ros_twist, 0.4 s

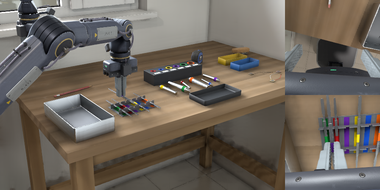R 622 -163 66, -1 0 -100, 99 -13 -1, 5. L 437 88 185, 0 0 -100, 0 -100 0, 110. Camera -141 -1093 549, 63 68 -38, 73 -68 -1

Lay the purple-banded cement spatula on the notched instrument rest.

right_twist: {linear: {x: 0.061, y: -0.014, z: -0.055}, angular: {x: 0.01, y: 0.01, z: -0.01}}
right_gripper: {position: 0.005}
left_twist: {linear: {x: -0.002, y: 0.000, z: 0.000}, angular: {x: 0.00, y: 0.00, z: 0.00}}
left_gripper: {position: 0.110}
